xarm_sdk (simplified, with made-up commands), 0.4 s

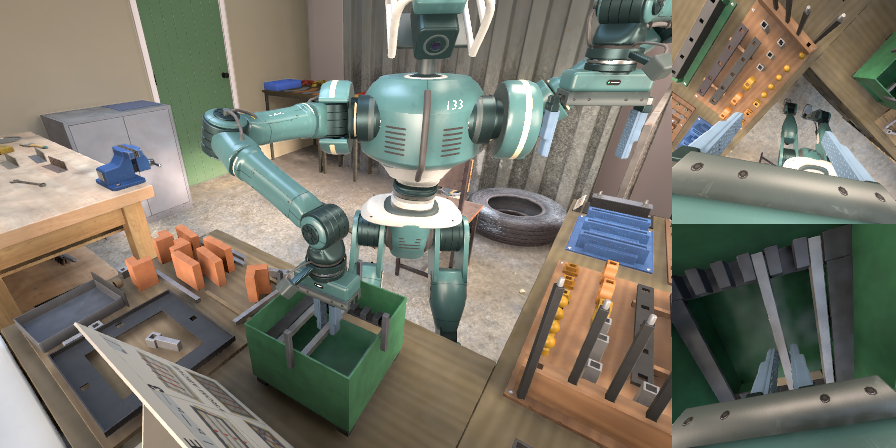R 482 -172 92, 0 0 -100, -41 -91 0, 17. L 340 241 395, 0 0 -100, 0 -100 0, 110. Base. Camera 972 -78 574, -87 -14 -48, -14 99 -2
right.set_servo_cartesian([481.7, -172.4, 92.3, 179.9, -0.2, -24.4])
right.set_gripper_position(134)
left.set_servo_cartesian([339.5, 241.1, 395.1, 180.0, 0.0, 0.0])
left.set_gripper_position(850)
base.move(0.0, 0.0, 0.0)

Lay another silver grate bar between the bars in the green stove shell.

right.set_servo_cartesian([481.9, -172.2, 140.3, 180.0, -0.3, -24.4])
left.set_servo_cartesian([339.6, 241.2, 395.0, 180.0, 0.0, 0.0])
base.move(-0.2, -0.2, 0.0)
